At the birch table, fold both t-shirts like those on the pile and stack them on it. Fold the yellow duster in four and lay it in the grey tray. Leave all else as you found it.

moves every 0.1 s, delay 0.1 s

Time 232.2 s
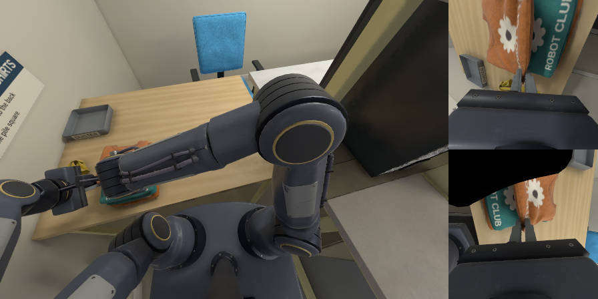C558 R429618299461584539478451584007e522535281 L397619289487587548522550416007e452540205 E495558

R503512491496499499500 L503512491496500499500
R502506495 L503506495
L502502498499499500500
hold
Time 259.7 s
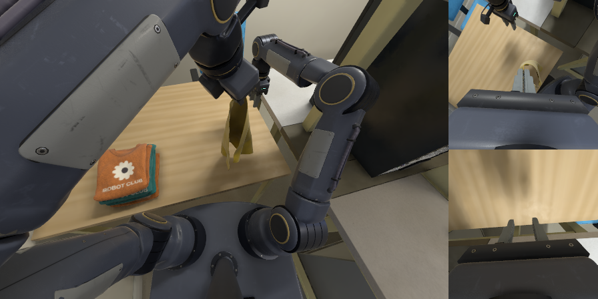C558 R535620387500600500474500597038e564552315 L508559322526586545567518428002e451529233 E495558

L487522518509502490500e458502505
L484520522509502490500
L481516525508502491500
L479515527507502493500
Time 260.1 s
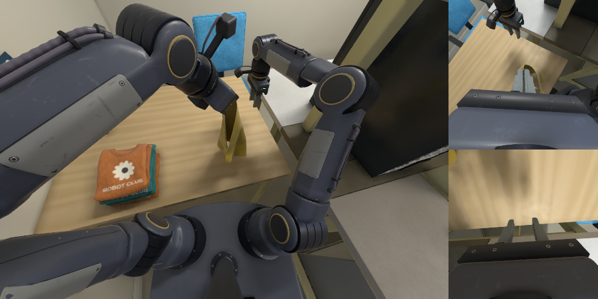C558 R535620387500600500474500597038e565552315 L502568330538576553567517428002e435530235 E495558

L480514526506501495500
L482513523502500497500e472506525
L484511520499500499500e457513544
R500499499 L484511521498499500500e459516548
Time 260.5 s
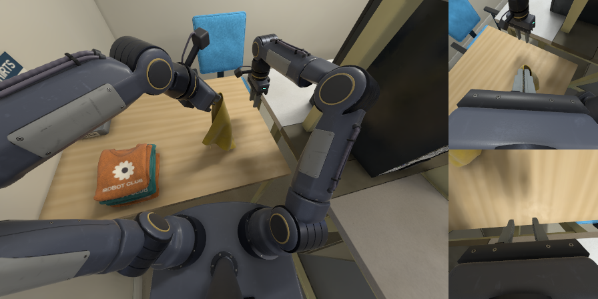C558 R535620387500600500474500597038e564552315 L494574342544570556567516428002e419533247 E495558

L483516523497499501500
L482518524496499502500
L482520525495499503500
L481522525494499504500
